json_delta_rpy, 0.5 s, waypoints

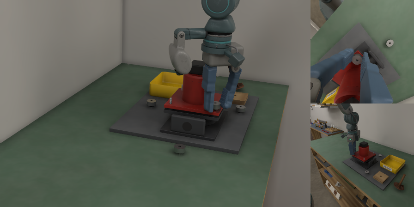R 517 153 89, 0 1 -100, 64 77 1, 24. Camera 40 1086 488, 53 -77 -36, -82 -58 4

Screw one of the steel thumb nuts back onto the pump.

{"arm": {"position": {"x": 5.4, "y": -2.9, "z": 0.7}, "rotation": {"roll": 0.0, "pitch": 0.0, "yaw": -27.2}, "grip": 0.00}}
